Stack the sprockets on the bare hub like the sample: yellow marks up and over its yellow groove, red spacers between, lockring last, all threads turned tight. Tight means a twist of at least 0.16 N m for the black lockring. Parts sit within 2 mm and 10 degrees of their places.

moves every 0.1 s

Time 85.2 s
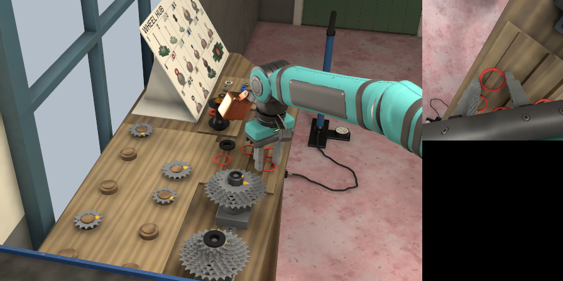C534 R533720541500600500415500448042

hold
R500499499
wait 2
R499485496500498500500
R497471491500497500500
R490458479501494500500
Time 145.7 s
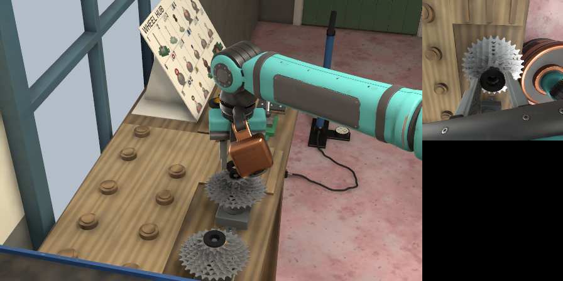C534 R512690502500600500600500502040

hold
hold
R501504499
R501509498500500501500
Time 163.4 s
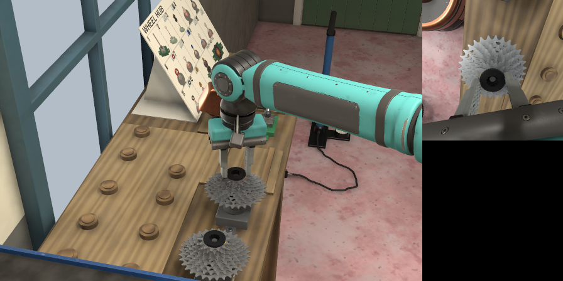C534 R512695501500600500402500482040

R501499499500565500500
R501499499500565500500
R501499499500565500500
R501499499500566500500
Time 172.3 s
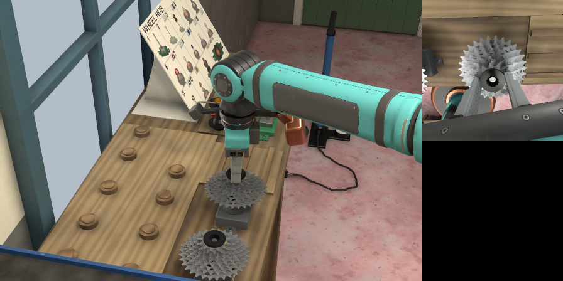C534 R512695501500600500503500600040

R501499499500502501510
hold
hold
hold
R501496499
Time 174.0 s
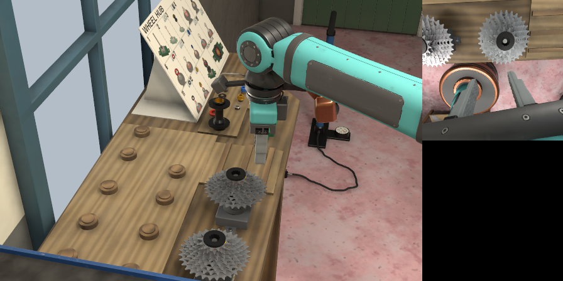C534 R523674491499600500505500600050

hold
hold
hold
hold
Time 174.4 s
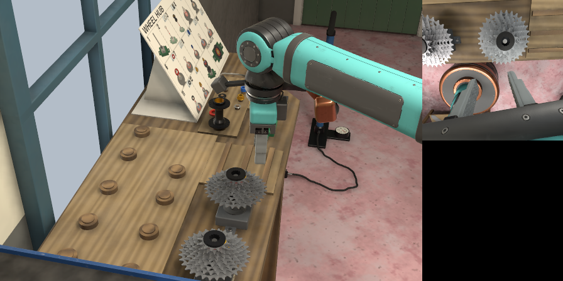C534 R523674491499600500505500600050

hold
hold
hold
hold
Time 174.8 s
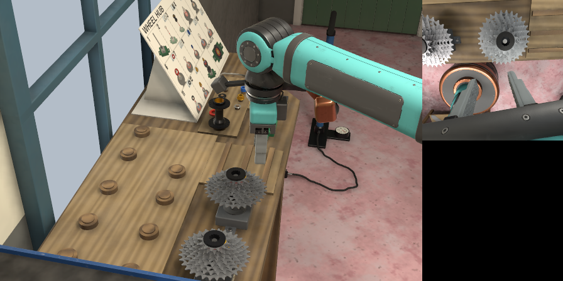C534 R523674491499600500505500600050

done
